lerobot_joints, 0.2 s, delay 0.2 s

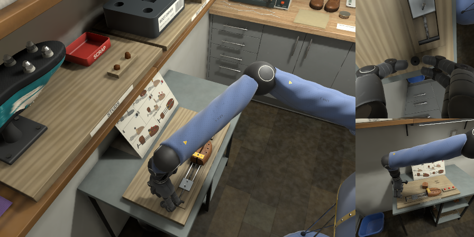R joints 110 -6 -114 70 -72 28 7, 831 223 65, 0 0 -100, -93 36 0, 29, tips 0 -26 159, 15 25 160, -15 25 160. Torso joints 552. Base. Camera 536 659 1150, 29 -60 -74, -91 -41 -3
{"j1.pos": 110.3, "j2.pos": -6.3, "j3.pos": -114.0, "j4.pos": 69.9, "j5.pos": -71.9, "j6.pos": 27.6, "j7.pos": 7.4, "grip.pos": 19, "thumb_x.pos": 0.0, "thumb_y.pos": -26.1, "thumb_z.pos": 158.8, "index_x.pos": 15.2, "index_y.pos": 25.1, "index_z.pos": 160.3, "middle_x.pos": -15.2, "middle_y.pos": 25.1, "middle_z.pos": 160.3, "t1.pos": 552.0, "forward.pos": 0.0, "left.pos": 0.0, "turn_left.pos": 0.0}

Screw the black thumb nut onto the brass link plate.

{"j1.pos": 109.4, "j2.pos": -7.1, "j3.pos": -113.8, "j4.pos": 68.9, "j5.pos": -72.0, "j6.pos": 26.4, "j7.pos": 10.8, "grip.pos": 19, "thumb_x.pos": 0.0, "thumb_y.pos": -26.3, "thumb_z.pos": 158.9, "index_x.pos": 15.2, "index_y.pos": 25.2, "index_z.pos": 160.2, "middle_x.pos": -15.2, "middle_y.pos": 25.2, "middle_z.pos": 160.2, "t1.pos": 551.8, "forward.pos": -0.1, "left.pos": 0.1, "turn_left.pos": 0.0}
